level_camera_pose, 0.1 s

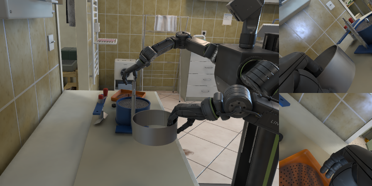R -42 372 1256, -6 100 -4, -100 -6 -1, 24, tips 13 21 105, 18 58 105, 3 57 105, -11 58 102, -24 59 92. L 125 324 628, -35 92 16, 84 39 -38, 0, tips 13 -28 105, 18 -41 105, 3 -40 104, -10 -42 102, -23 -53 91. Base. Camera 1275, 1 32 95, 100 -4 0
R490593564494600496400494499024t500500500i500500500m500500500r500500500l500500500 L531581407465592516584539462000t500500500i500500500m500500500r500500500l500500500 B500500500

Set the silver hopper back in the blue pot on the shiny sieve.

Rt499500500 L525569419463592516585540466000t501482494i499508497m500502499r500502499l500501500
